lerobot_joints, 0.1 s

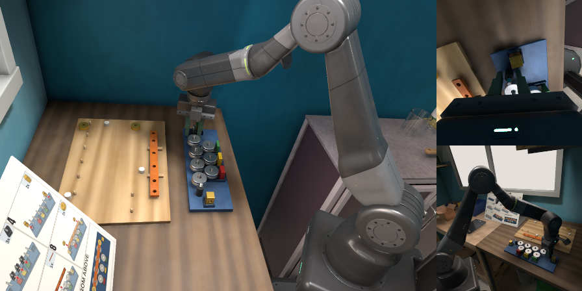R joints 12 47 75 0 58 -121, 598 -177 892, 0 0 -100, -94 -34 0, 26. Torso joints 443. Base. Camera 335 555 1509, 18 -75 -64, -92 -36 17
{"j1.pos": 11.6, "j2.pos": 47.5, "j3.pos": 74.8, "j4.pos": 0.0, "j5.pos": 57.6, "j6.pos": -121.2, "grip.pos": 24, "t1.pos": 443.4, "forward.pos": 0.0, "left.pos": 0.0, "turn_left.pos": 0.0}

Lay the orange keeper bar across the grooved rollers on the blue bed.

{"j1.pos": 11.6, "j2.pos": 46.4, "j3.pos": 74.4, "j4.pos": 0.0, "j5.pos": 59.0, "j6.pos": -121.2, "grip.pos": 24, "t1.pos": 443.4, "forward.pos": 0.0, "left.pos": 0.0, "turn_left.pos": 0.0}
